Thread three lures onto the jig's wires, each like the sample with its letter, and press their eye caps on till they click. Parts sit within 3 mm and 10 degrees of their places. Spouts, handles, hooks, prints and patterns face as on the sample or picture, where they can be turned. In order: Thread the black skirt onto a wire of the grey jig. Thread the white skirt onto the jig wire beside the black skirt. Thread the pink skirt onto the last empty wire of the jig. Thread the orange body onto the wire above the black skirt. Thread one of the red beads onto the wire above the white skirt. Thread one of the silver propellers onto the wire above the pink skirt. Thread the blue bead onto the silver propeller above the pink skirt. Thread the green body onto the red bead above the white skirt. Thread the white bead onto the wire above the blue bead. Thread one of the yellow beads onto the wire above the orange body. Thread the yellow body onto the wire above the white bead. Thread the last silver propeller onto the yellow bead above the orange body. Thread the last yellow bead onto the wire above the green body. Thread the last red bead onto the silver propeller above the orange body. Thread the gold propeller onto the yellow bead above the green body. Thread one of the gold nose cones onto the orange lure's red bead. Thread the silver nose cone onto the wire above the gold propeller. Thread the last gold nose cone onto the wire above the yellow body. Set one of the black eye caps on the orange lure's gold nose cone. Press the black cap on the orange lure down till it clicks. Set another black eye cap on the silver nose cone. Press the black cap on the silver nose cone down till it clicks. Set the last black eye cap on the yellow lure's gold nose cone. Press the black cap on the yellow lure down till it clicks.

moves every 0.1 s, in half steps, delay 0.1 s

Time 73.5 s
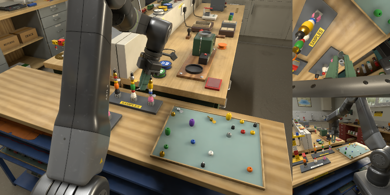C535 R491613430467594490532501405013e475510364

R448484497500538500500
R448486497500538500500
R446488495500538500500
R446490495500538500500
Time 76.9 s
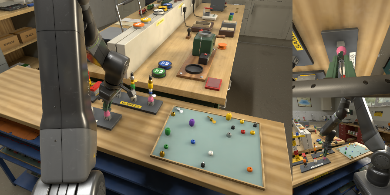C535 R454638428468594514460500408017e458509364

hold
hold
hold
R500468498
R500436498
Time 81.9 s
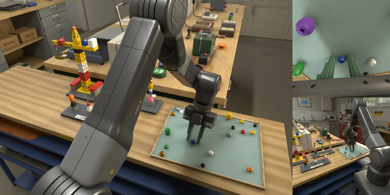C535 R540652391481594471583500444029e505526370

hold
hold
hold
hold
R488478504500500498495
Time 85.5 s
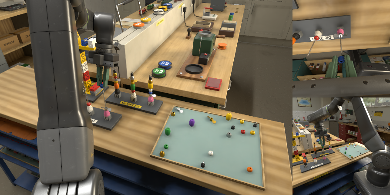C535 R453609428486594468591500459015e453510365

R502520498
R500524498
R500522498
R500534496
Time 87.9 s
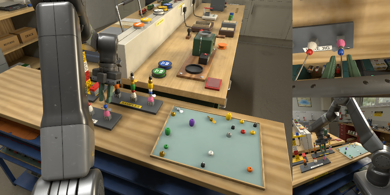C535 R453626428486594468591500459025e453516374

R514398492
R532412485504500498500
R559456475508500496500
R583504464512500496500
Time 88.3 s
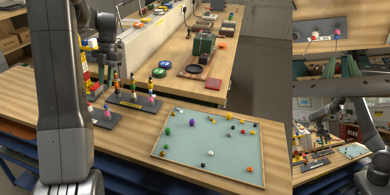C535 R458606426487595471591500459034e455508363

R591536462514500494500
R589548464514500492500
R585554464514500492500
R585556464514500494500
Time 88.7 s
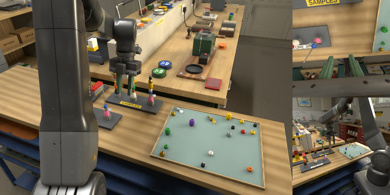C535 R478615419491598481591500459034e462505357

R585558464514498494500
R583560464514500492500
R581558464514500492500
R581558466514500494500
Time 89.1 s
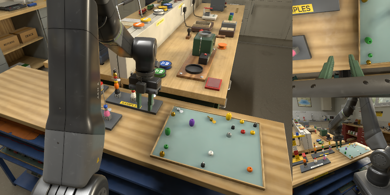C535 R497628411496600491591500459034e469505356

R579556466514500494500
R573552468510500494500
R555540477506500496500
R536526485
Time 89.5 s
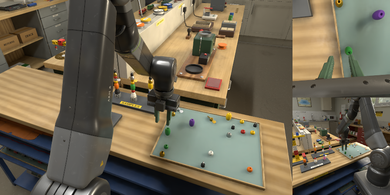C535 R514640405499600499591501459034e478508359

R518510490
hold
R500498498
hold
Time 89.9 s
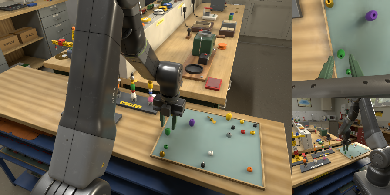C535 R517643403500600500591500459034e482510361

hold
hold
R498498498
R496500500
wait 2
R500498498
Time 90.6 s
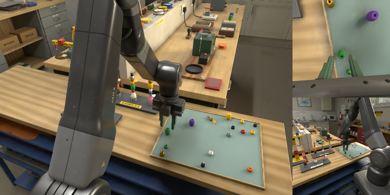C535 R517643404500600500591500459034e482510361

hold
R500510498
R500530496
R500538496
R500530498
R500518498
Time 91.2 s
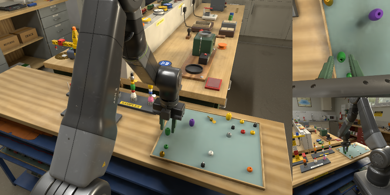C535 R517648404500600500591500459034e483512364

hold
hold
R498500498500500500482
hold
R500498498
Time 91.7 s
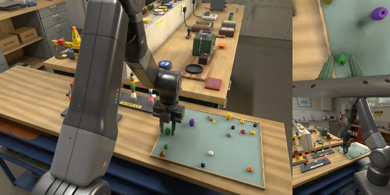C535 R517651403500600500591500459034e484514366

hold
hold
hold
R488476502500500500495
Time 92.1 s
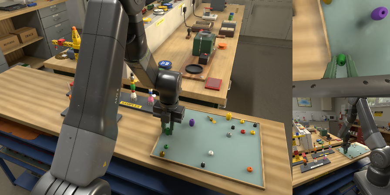C535 R517651403500600500591500459020e484514366

R474452509
R452438517
R433434526
R423432530
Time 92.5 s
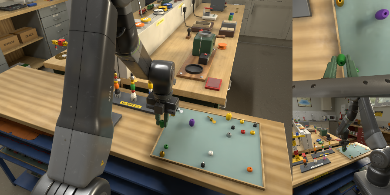C535 R509640406500600500591500459020e478509361

R421432530
R421432532
R421434532
R419438530
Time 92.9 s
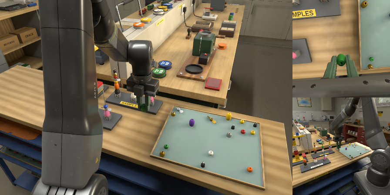C535 R492625414500600500591500459020e467503353

R417440532
R413446534
R411454534
R409464536
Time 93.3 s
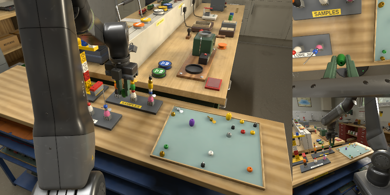C535 R473613421500600500591500459020e459500347

R405470538
R403480538
R403486538
R407494536
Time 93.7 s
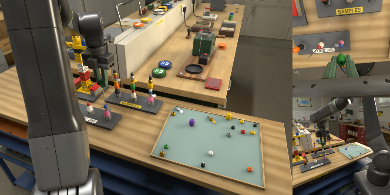C535 R454608429500600500591500459020e451501349

R413498534
R433500526
R456502515
R482500504
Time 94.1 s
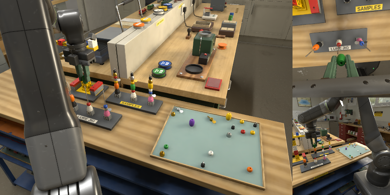C535 R434607436500600500591500459020e444505355

R496498500
hold
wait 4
R504500498
hold
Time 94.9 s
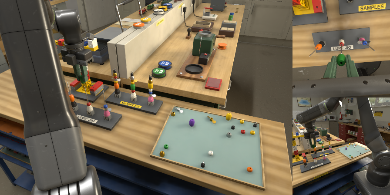C535 R433607437500600500591500459020e443505355

R502498498
hold
hold
R500510496
R500520496
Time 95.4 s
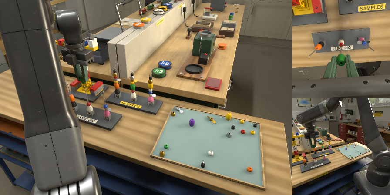C535 R433607437500600500591500459020e443505355

R500522498
R502522498
R502536498
R500552498
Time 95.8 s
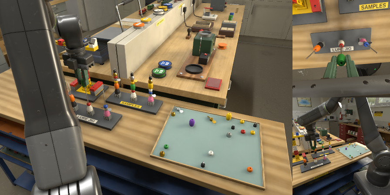C535 R433612437500600500591500459020e442506357

R500570498
R502576498
R502562498
R500540498500500500510
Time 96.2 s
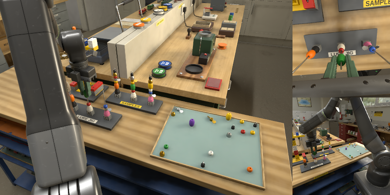C535 R433627437500600500591500459020e440511364

R500518498
hold
hold
hold
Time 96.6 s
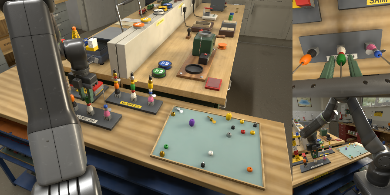C535 R433633437500600499591500459030e439513367

hold
R500470498
R500440498
R502414496
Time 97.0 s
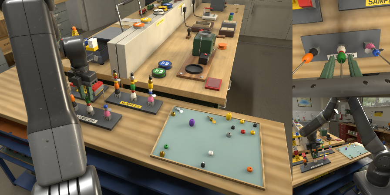C535 R433630437500600500591500459030e439512366

R504400496
R514394492
R528404483
R557446469
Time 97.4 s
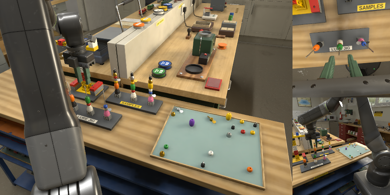C535 R435607436500600500591500459030e443505356

R585492456500500500500
R595518452
R595526450
R595530450
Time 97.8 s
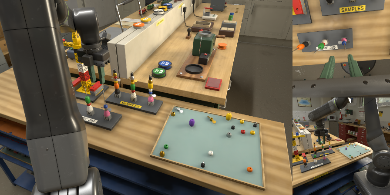C535 R453605427499600500591501459030e451501347

R595532450
R593534450
R593534452
R593532452
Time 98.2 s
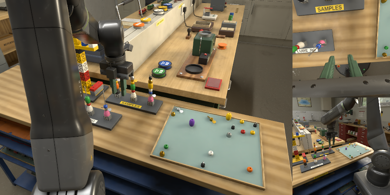C535 R474613416499600500591501459030e458499344

R593534452
R593534450
R593534450
R593534452
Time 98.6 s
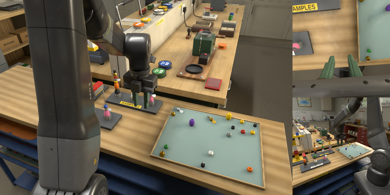C535 R492620407499600500591501459030e465499344

R593534452
R593534452
R593534450
R593534452
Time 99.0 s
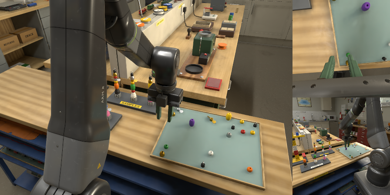C535 R515628396499600500591501459030e475501346

R593534452
R593534452
R593532452
R589532454
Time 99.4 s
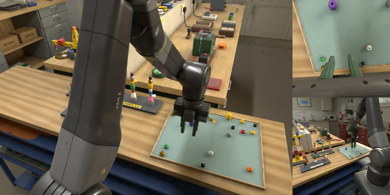C535 R536636385499600500591501459030e488505349

R581530458
R563522469
R541514477
R518506488
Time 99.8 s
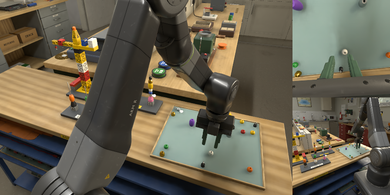C535 R552642377499600500591501459030e501511349

hold
R498498500
hold
hold
hold
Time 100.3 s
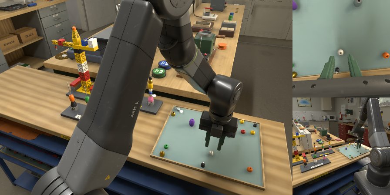C535 R554643376500600500591500459030e503511349

R496498500
R496498502
hold
hold
hold
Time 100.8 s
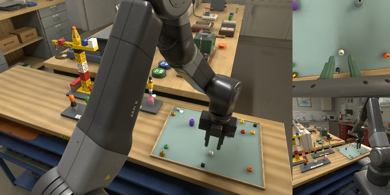C535 R554643377500600500591500459030e503511349

R498526498
R498548498
R498546498
R498530498
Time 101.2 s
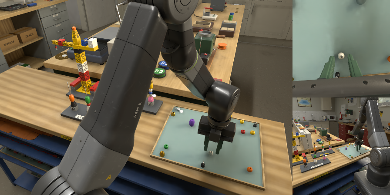C535 R554649377500600500591500459030e506514352

R498514498
hold
R498500500
R498500500500500500482
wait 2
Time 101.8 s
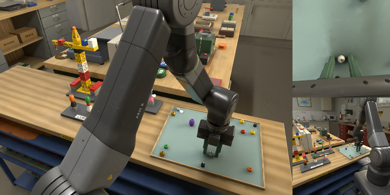C535 R553653377500600500591500459030e508517354

hold
hold
hold
R498498498500500498495
hold
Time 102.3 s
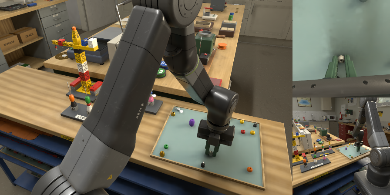C535 R553653377500600500591500459016e508517354

hold
hold
R488480506
R474460513
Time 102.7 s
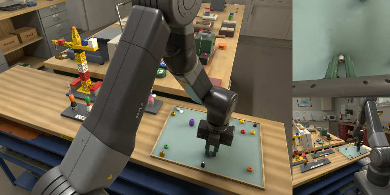C535 R553652377500600500591500459015e507516354

R449452525
R427456536
R417458542
R415460542
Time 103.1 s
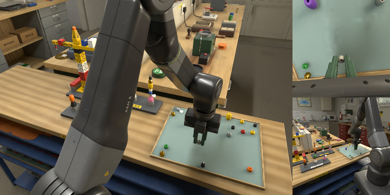C535 R541642383501600500591499459015e497510352

R415460542
R415460544
R413462542
R415462542
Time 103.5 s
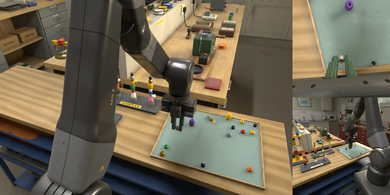C535 R522634393501600499591499459015e483504350

R415460542
R415460544
R415462542
R415462542
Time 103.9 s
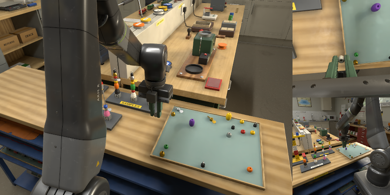C535 R503625403501600500591499459015e471501347

R415462542
R417460544
R417462542
R415464542
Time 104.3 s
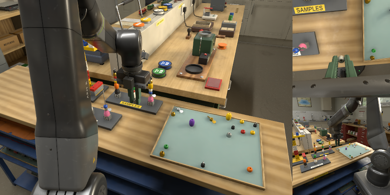C535 R484617412501600500591499459015e463499344

R415466544
R415470544
R417478542
R423486538
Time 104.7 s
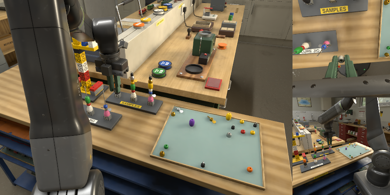C535 R465610422501600499591499459015e456499345

R441494529
R462500519
R482502508
hold
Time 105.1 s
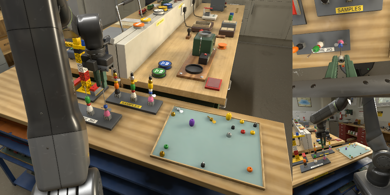C535 R453609428501600499591499459015e451501349

hold
hold
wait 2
R504500496
hold
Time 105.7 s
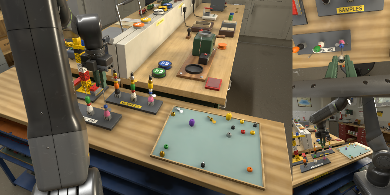C535 R453609428501600500591499459015e451501350

hold
R502498498
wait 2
R502508498
R502518498
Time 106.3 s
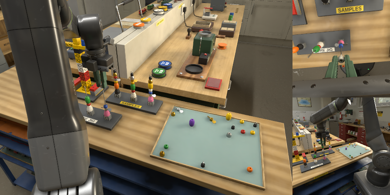C535 R453610428501600500591499459015e451501349

R500522498
R500522496
R502530496
R502542496
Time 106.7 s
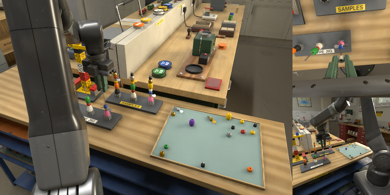C535 R453615428501600500591499459015e451503352

R500560498
R500568498
R500556498
R502534498502500500510
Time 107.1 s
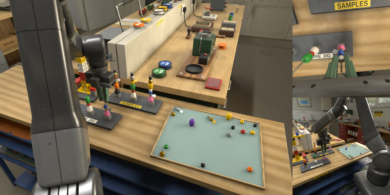C535 R453628428501600499591499459016e449506359

R502514496
R500502498500500500500
hold
hold
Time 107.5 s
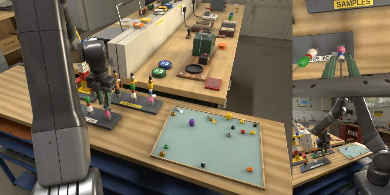C535 R453631428501600500591499459026e449508362

hold
R502472498
R502444498
R500418496
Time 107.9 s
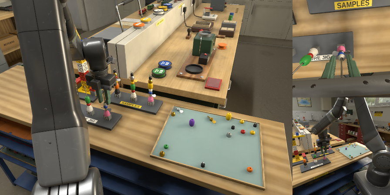C535 R453627428501600500591499459026e449507360

R504406496500500500504
R524408495
R550426495
R576466492
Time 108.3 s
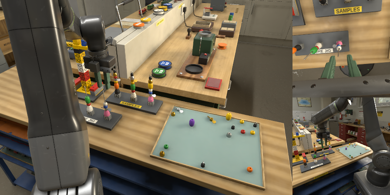C535 R457608427501600500591499459030e452501350

R596502490
R604520490
R604524490
R602526490
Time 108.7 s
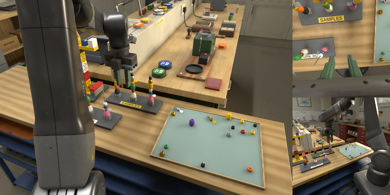C535 R475608426500600500591500459030e459501349

R602526490
R602528490
R600528490
R600528490
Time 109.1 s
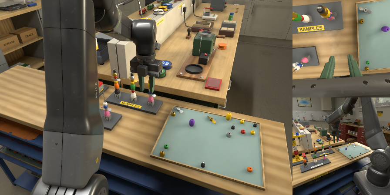C535 R500615424500600500591500459030e468504354

R600526490
R600526490
R600528490
R600528490
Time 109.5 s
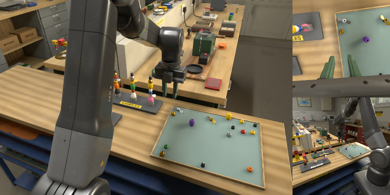C535 R523621423500600500591500459030e479508359

R600526490
R600526490
R600528490
R600528490
